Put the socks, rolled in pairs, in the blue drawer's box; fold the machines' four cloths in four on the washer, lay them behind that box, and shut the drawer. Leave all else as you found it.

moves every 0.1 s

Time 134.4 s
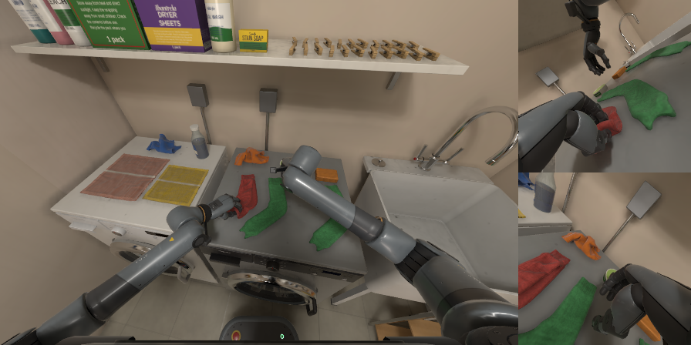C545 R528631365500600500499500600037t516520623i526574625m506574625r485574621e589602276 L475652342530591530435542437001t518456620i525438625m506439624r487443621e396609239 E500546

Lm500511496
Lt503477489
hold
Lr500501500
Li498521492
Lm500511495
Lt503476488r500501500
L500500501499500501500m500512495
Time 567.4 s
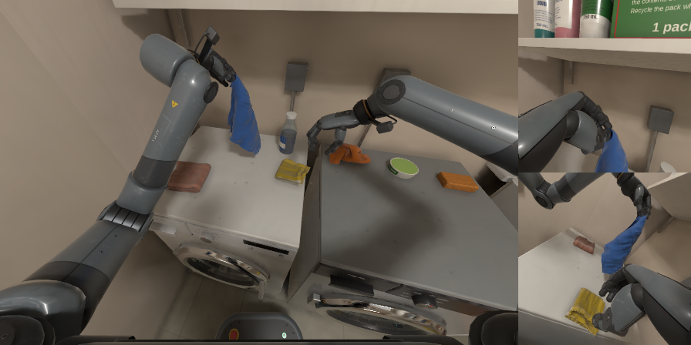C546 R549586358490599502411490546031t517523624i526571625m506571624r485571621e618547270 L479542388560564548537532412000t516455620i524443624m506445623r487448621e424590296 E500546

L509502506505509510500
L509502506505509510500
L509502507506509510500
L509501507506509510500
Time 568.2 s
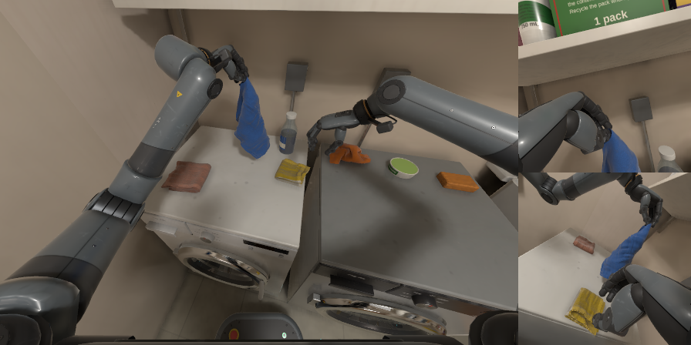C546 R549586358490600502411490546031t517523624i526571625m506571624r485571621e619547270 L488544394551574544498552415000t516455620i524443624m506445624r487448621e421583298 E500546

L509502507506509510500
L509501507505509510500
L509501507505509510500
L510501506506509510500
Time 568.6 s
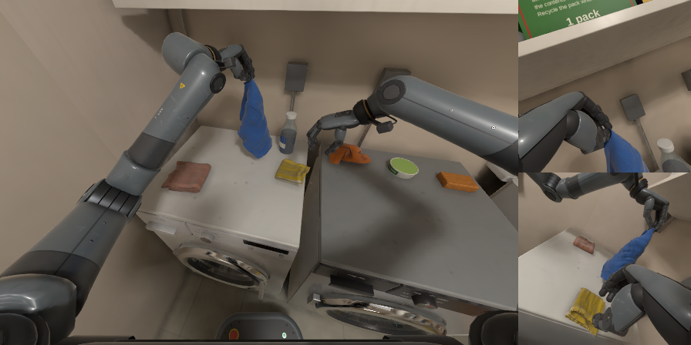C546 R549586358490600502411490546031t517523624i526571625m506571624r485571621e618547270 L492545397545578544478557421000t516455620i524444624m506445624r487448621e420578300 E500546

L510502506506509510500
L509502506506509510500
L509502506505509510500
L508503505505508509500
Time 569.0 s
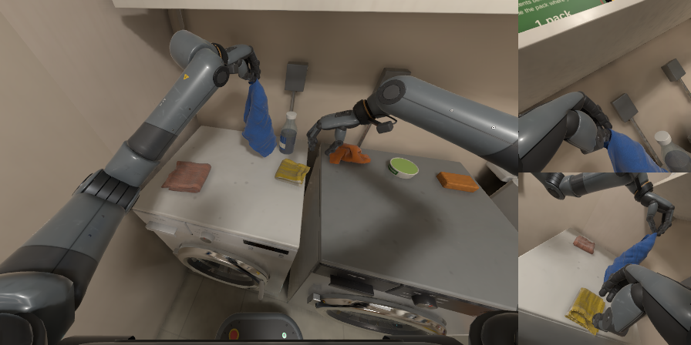C546 R549586358490600502411490546031t517523624i526571625m506571624r485571621e619547270 L496546399539581545459559430000t515454620i524444624m506444624r487448621e421573303 E500546

L507505503504507508500
L503509501503505506500
L501511498502503503500
L499514495501502501500
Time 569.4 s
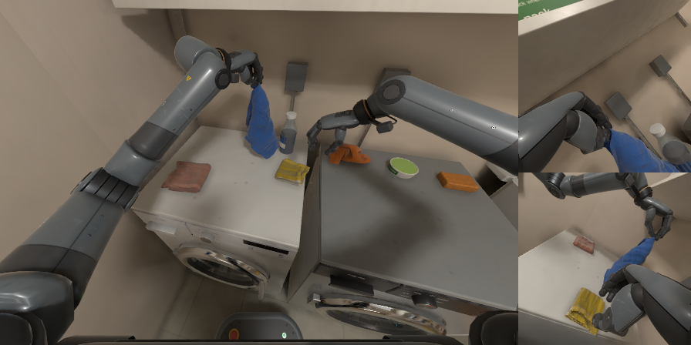C546 R549586358490599502411490546031t517523624i526571625m506571624r485571621e618547270 L497549400536581545450558436000t515454620i524444624m506444624r487448621e420572303 E500546

L497515494
L497510496
hold
hold
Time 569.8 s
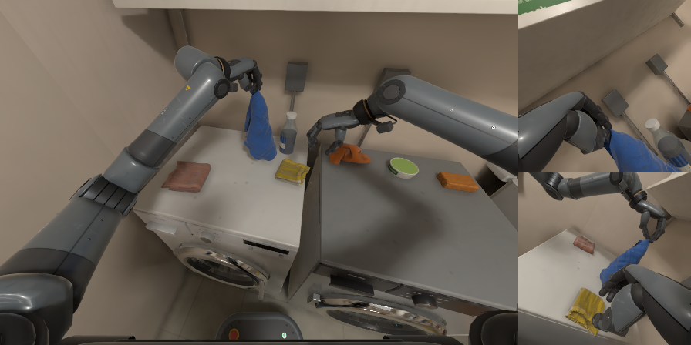C546 R549586358490600502411490546031t517523624i526571625m506571624r485571621e619547270 L496554398536581545449558436000t515454620i524444624m506444624r487448621e419575301 E500546

hold
hold
hold
hold
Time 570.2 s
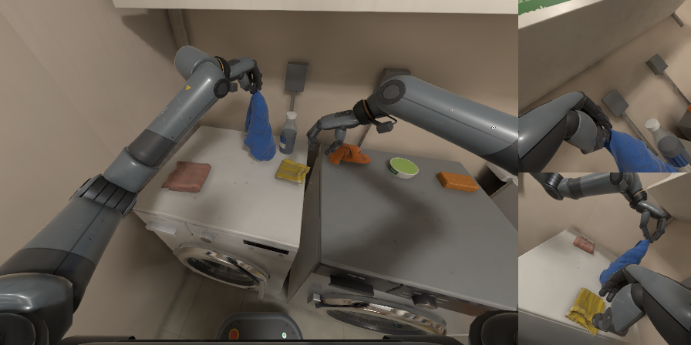C546 R549586358490599502411490546031t517523624i526571625m506571624r485571621e619547270 L496554398536581545449558436000t515454620i524444624m506444624r487448621e419575301 E500546

hold
hold
hold
hold
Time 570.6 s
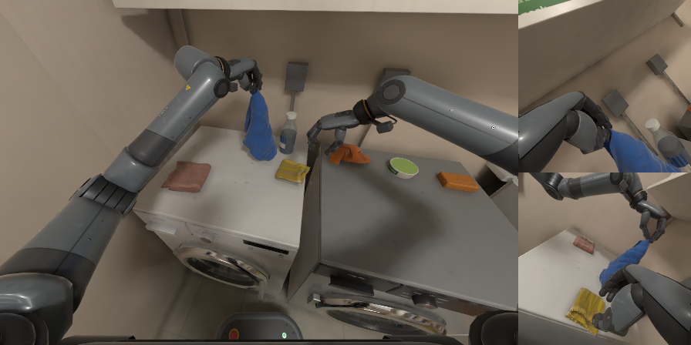C546 R549586358490599502411490546031t517523624i526571625m506571624r485571621e618547270 L496554398536581545449558436000t515454620i524444624m506444624r487448621e419575301 E500546

hold
hold
hold
hold
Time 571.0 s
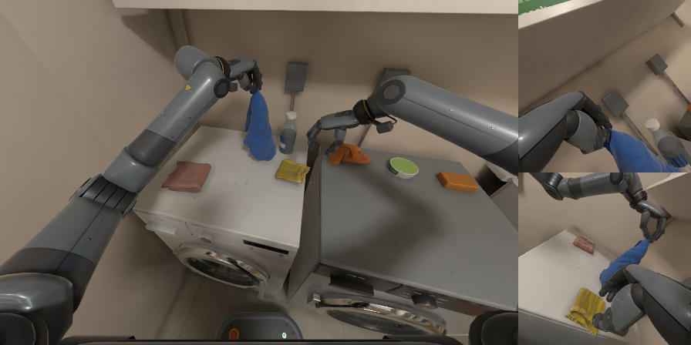C546 R549586358490599502411490546031t517523624i526571625m506571624r485571621e618547270 L496554398536581545449558436000t515454620i524444624m506444624r487448621e419575301 E500546

hold
hold
hold
hold
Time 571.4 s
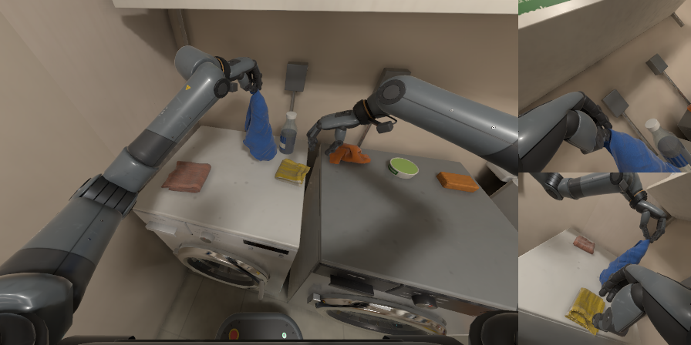C546 R549586358490599502411490546031t517523624i526571625m506571624r485571621e618547270 L496554398536581545449558436000t515454620i524444624m506444624r487448621e419575301 E500546

hold
hold
hold
hold
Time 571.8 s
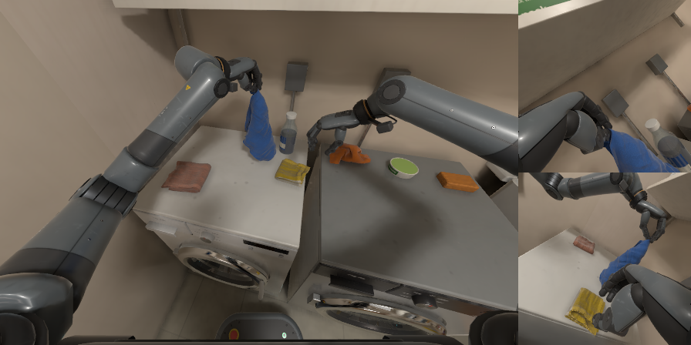C546 R549586358490599502411490546031t517523624i526571625m506571624r485571621e618547270 L496554398536581545449558436000t515454620i524444624m506444624r487448621e419575301 E500546

hold
hold
hold
hold
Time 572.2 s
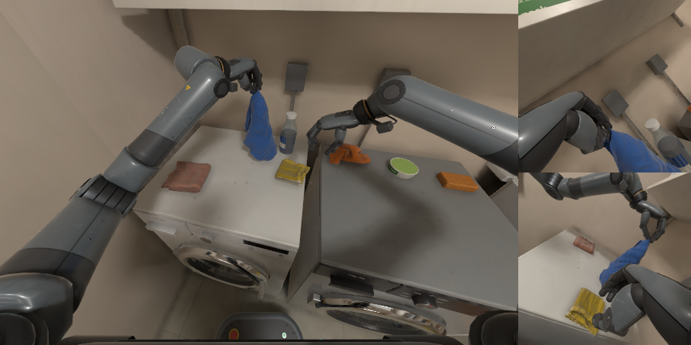C546 R549586358490599502411490546031t517523624i526571625m506571624r485571621e618547270 L496554398536581545449558436000t515454620i524444624m506444624r487448621e419575301 E500546

hold
hold
hold
hold
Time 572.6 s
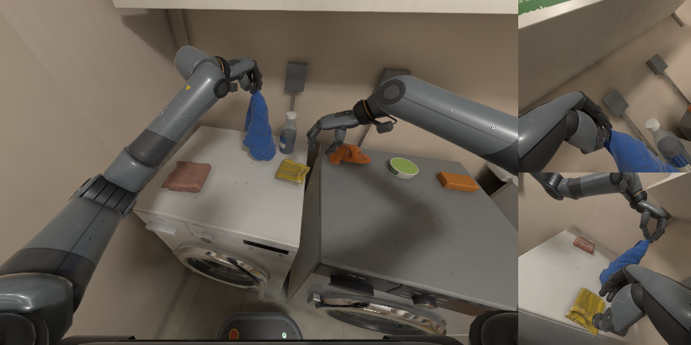C546 R549586358490599502411490546031t517523624i526571625m506571624r485571621e618547270 L496554398536581545449558436000t515454620i524444624m506444624r487448621e419575301 E500546

hold
hold
hold
hold
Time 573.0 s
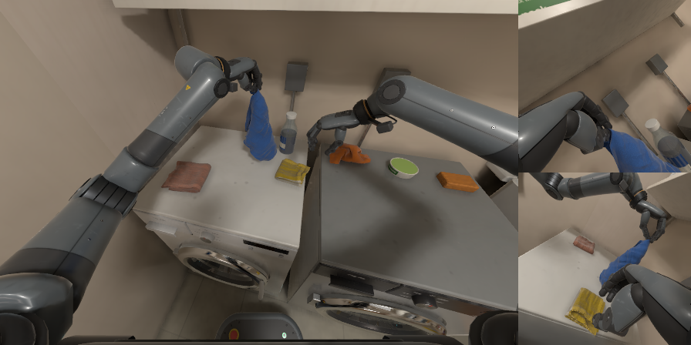C546 R549586358490599502411490546031t517523624i526571625m506571624r485571621e618547270 L496554398536581545449558436000t515454620i524444624m506444624r487448621e419575301 E500546

hold
hold
hold
L495510491498498502500
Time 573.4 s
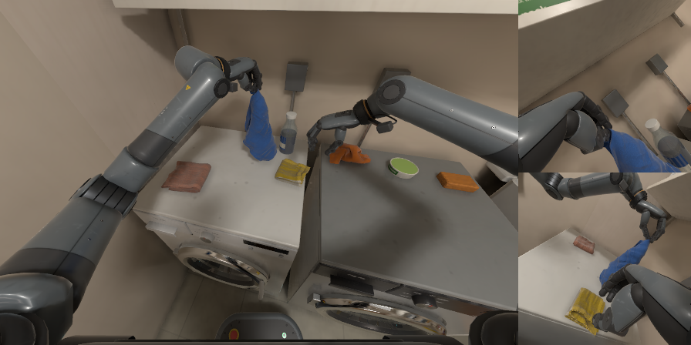C546 R549586358490599502411490546031t517523624i526571625m506571624r485571621e618547270 L496554398536581545449558436000t515454620i524444624m506444624r487448621e419575301 E500546

L489521482496497503500
L486525478495497503500
L486523479495496503500
L487524479495496503500
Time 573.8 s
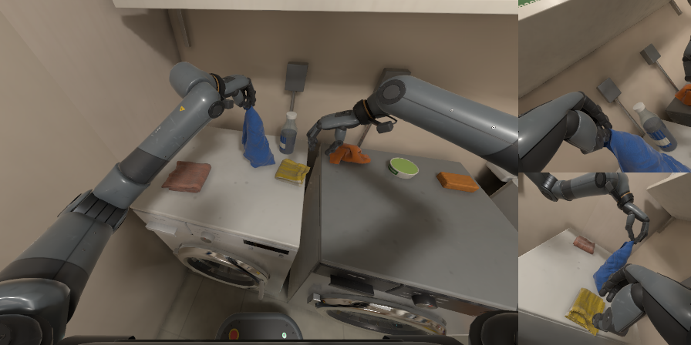C546 R550586358490599502411490546031t517523624i526571625m506571624r485571621e619547270 L490565389529586541451551429000t515454620i524444624m506444624r487448621e413581296 E500546

L487524479496497503500
L487524480496497503500
L487524480495497503500
L487524479495497503500
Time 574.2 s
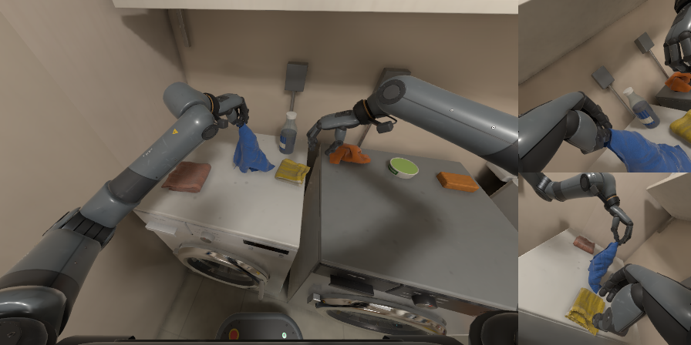C546 R549586358490599502411490546031t517523624i526571625m506571624r485571621e619547270 L484576379524590537452544424000t515454620i524444624m506444624r487448621e406587288 E500546

L487524479495496503500
L487524479495496503500
L487524479495495503500e487506483
L487523480495494503500
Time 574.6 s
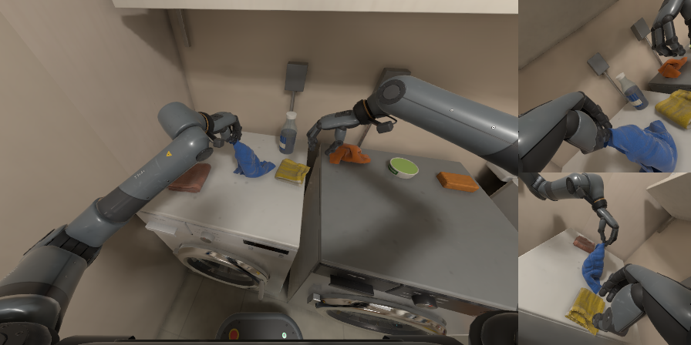C546 R549586358490599502411490546031t517523624i526571625m506571624r485571621e618547270 L478586370517593532457537418000t515454620i524444624m506444624r487448621e401591280 E500546

L487523480495493502500
L488522480495492502500
L488522480494491502500
L488522480494490502500
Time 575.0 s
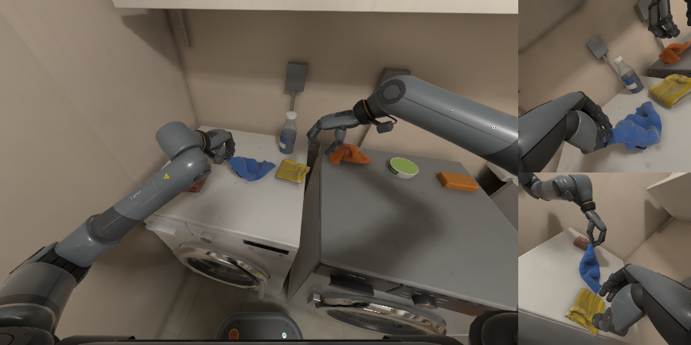C546 R549586358490599502411490546031t517523624i526571625m506571624r485571621e618547270 L472596361511596527467529410000t515454620i524444624m506444624r487448621e397595273 E500546

L487523480495490502500t504484493
L487523480495491502500
L487522480495491502500
L488521481495491502500t504484493m500506497r500501500
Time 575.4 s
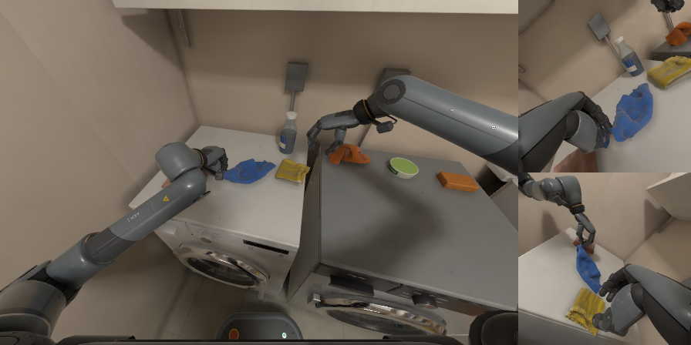C546 R549586358490599502411490546031t517523624i526571625m506571624r485571621e619547270 L467605353506597522478523405000t516454620i524443625m506444624r487448621e395599264 E500546

L489520482495491502500i499515494
L490518483495492501500
L490516485496493501500
L491514486496493501500t504484492
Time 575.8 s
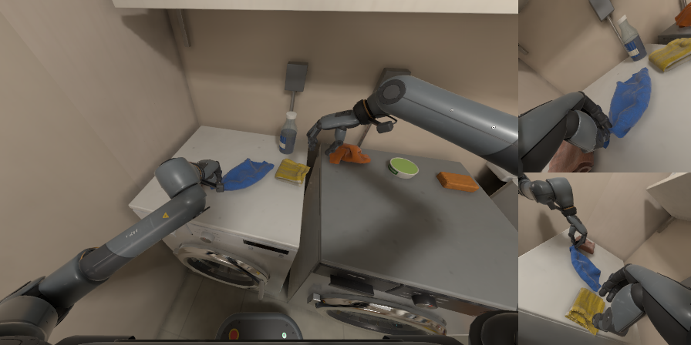C546 R549586358490599502411490546031t517523624i526571625m506571624r485571621e618547270 L461614345502599515491515402000t516454620i524443625m506444624r487449621e394602258 E500546

L491513487496494501500
L491513487496494500500
L492511488497494500500
L496506492498497501500
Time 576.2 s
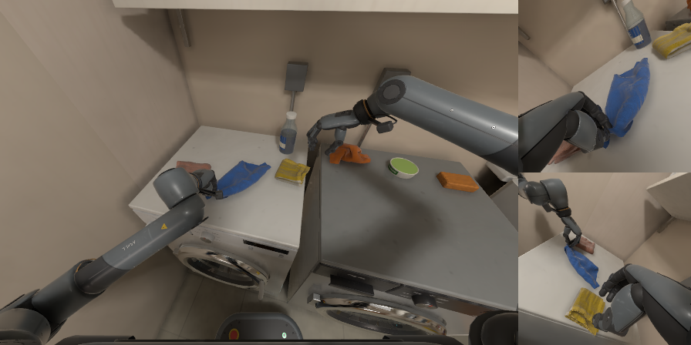C546 R549586358490599502411490546031t517523624i526571625m506571624r485571621e619547270 L458619339500599510500510401000t516454620i524443625m506444624r487449621e394603253 E500546

L499502497499499501500
hold
hold
hold
hold
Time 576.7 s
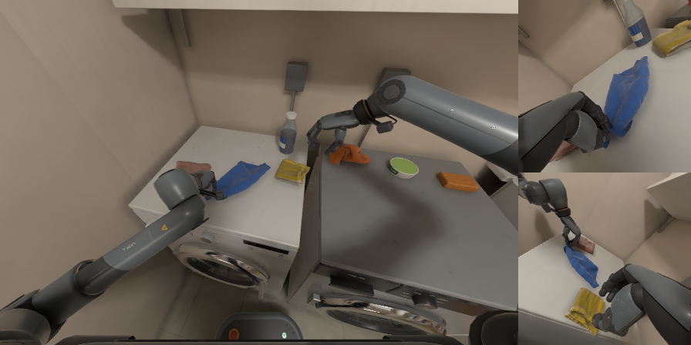C546 R549586358490599502411490546031t517523624i526571625m506571624r485571621e618547270 L458619339500600510500510400000t516454620i524443625m506444624r487449621e394603252 E500546

R491504504499507499500
R482508509499513498500
R478509510499515498500
R478509510499516498500
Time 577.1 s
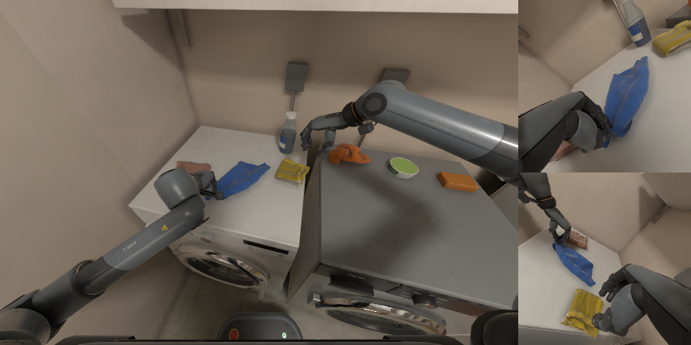C546 R544589361493600502419493559031t517523624i526571625m506571624r485571621e617547273 L458619339500600510500510400000t516454620i524443625m506444624r487449621e394603252 E500546

R478510509499516497500
R479509509499515497500 L500500500
R479509510499515498500
R478509511499516498500
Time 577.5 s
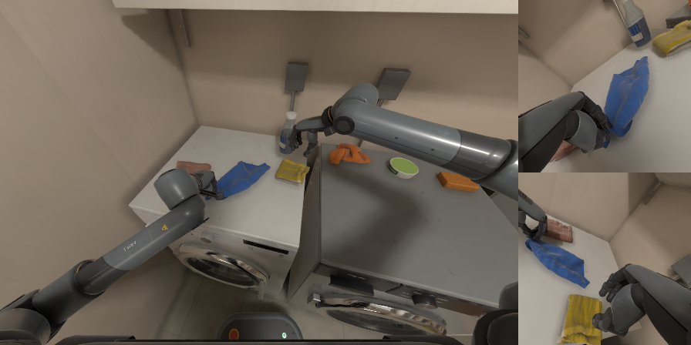C546 R534593365497600501435498576031t517523624i526571625m506571624r485571621e612550280 L458619339500600510500510400000t516454620i524443625m506444624r487449621e394603253 E500546

R479510510499516498500
R480511510500516498500
R481513510500516499500
R481514510500515500500
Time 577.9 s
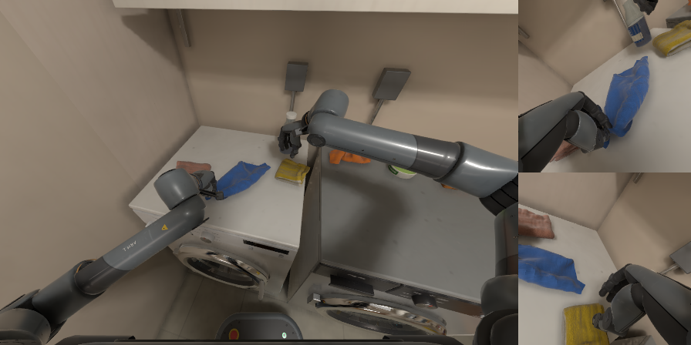C546 R525598370500600500456500590031t517523624i526571625m506571624r485571621e605554289 L458619339500600510500510400000t516454620i524443625m506444624r487449621e394603253 E500546

R482516510500515500500
R483517510500516500500
R483517510500516500500e479510515
R483517510500516500500e477509515
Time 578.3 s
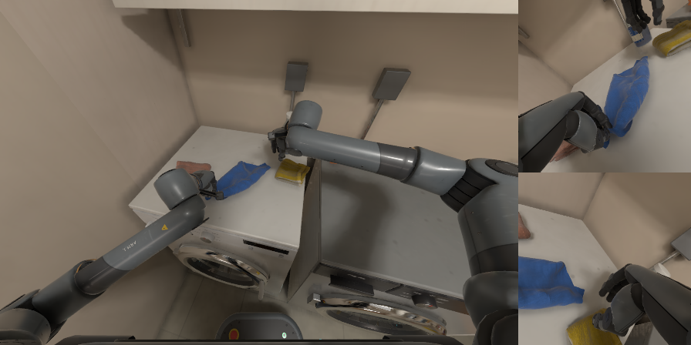C546 R518606374500600500478500598031t517523624i526571625m506571624r485571621e596560296 L458619339500600510500510400000t516454620i524443625m506444624r487449621e394603252 E500546

R483517510500515500500e476510514
R483517510500515500500
R483517510501516500500
R484515509501515500500
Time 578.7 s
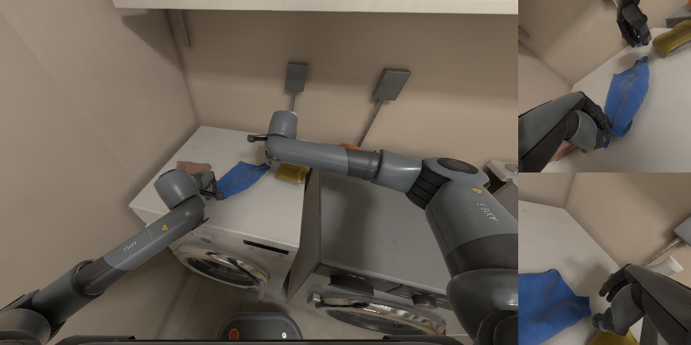C546 R510613379500600500502500600031t517523624i526571625m506571624r485571621e585564301 L458620339500600510500510400000t516454620i524443625m506444624r487449621e394603252 E500546

R490509505500509500500
R497503501
hold
hold
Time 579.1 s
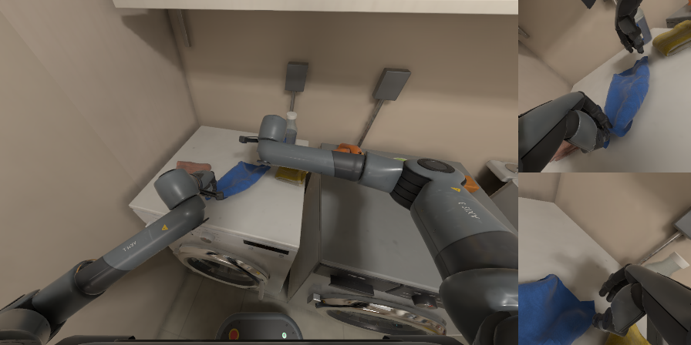C546 R508616380500600500510500599031t517523624i526571625m506571624r485571621e581566303 L458620339500600510500510400000t516454620i524443625m506444624r487449621e394603252 E500546

hold
hold
R494499500500493500500
R488499500500485500500
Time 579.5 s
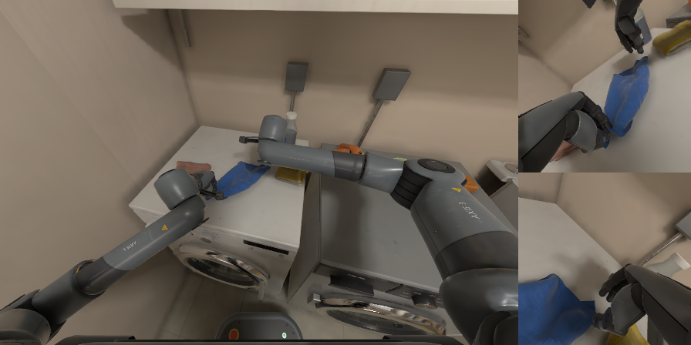C546 R507616380500600500506500600031t517523624i526571625m506571624r485571621e581566303 L458620339500600510500510400000t516454620i524443625m506444624r487449621e394603252 E500546

R486498500500483500500
R486498500500483500500
R485498500501483500500
R485498500501483500500e498494502
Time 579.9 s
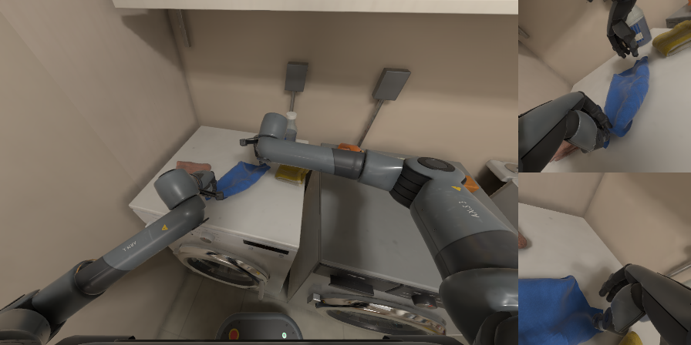C546 R500615380500600500480500598031t517523624i526571625m506571624r485571621e580565303 L458619339500600510500510400000t516454620i524443625m506444624r487449621e394603252 E500546

R486498500500483500500
R486498500500483501500
R486500500500484501500
R487500500500484500500
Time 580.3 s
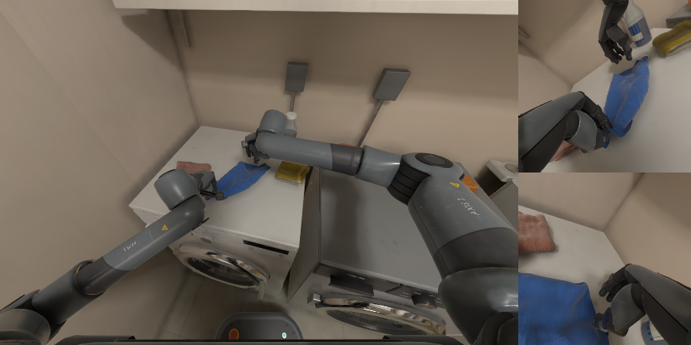C546 R494615380500600500456500590031t517523624i526571625m506571624r485571621e578564305 L458620339500600510500510400000t516454620i524443625m506444624r487449621e394603252 E500546

R488500500500484500500
R488501500500485500500
R489503500500486500500
R489504500500486501500
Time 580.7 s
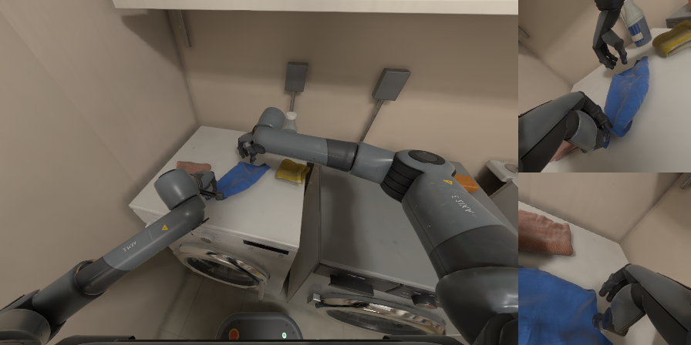C546 R489616381501600500436501577031t517523624i526571625m506571624r485571621e575563306 L458620339500600510500510400000t516454620i524443625m506444624r487449621e394603252 E500546

R489503500501486501500
R489503500501486500500
R489503499500486500500
R489503499500486500500
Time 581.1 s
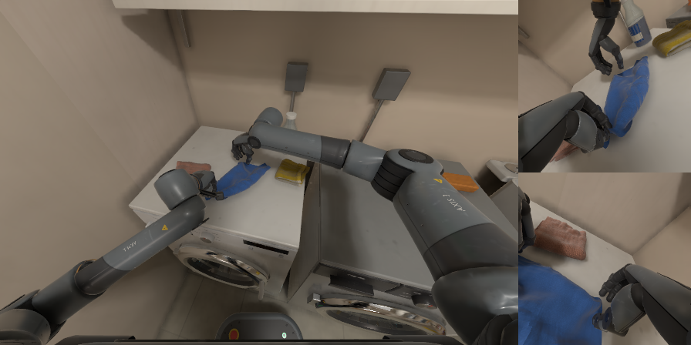C546 R484617380500600500421500561031t517523624i526571625m506571624r485571621e571563307 L458620339500600510500510400000t516454620i524443625m506444624r487449621e394603252 E500546

R489504500500485500500
R490504500500486500500e486498503
R494502500500492500500
R498500500
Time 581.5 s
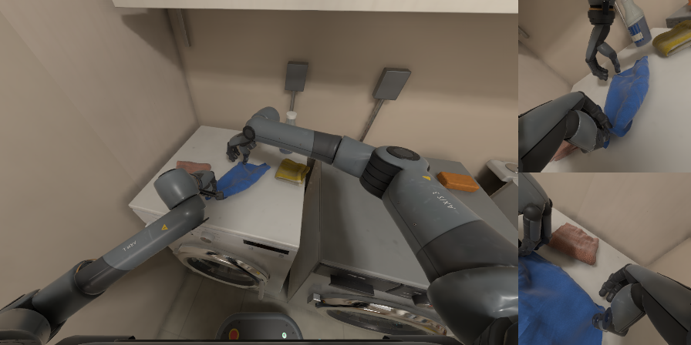C546 R480618380500600500411500545031t517523624i526571625m506571624r485571621e565562308 L458619339500600510500510400000t516454620i524443625m506444624r487449621e394603252 E500546

hold
hold
hold
hold
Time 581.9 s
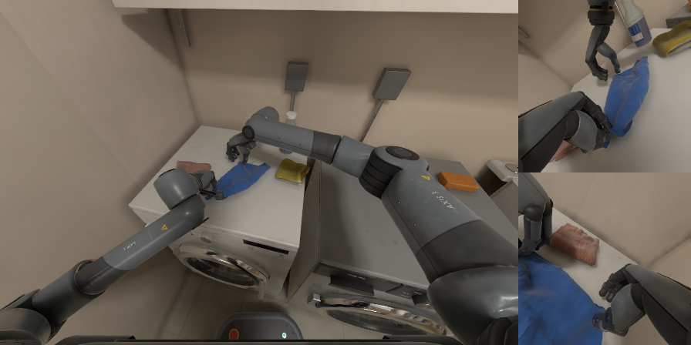C546 R480618380500600500411500545031t517523624i526571625m506571624r485571621e565562308 L458619339500600510500510400000t516454620i524443625m506444624r487449621e394603253 E500546

R500505501500500499500
R499510501
R498513501499500498500
R498512501
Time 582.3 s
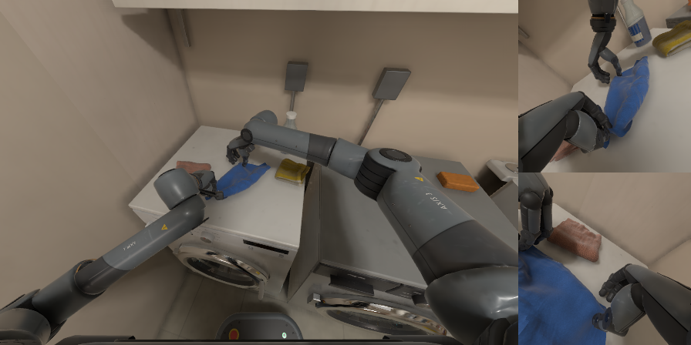C546 R479623381502600499411503545031t517523624i526571625m506571624r485571621e563564308 L458619339500600510500510400000t516454620i524443625m506444624r487449621e394603253 E500546

R499509501
R500507500
R500505500
R500505500
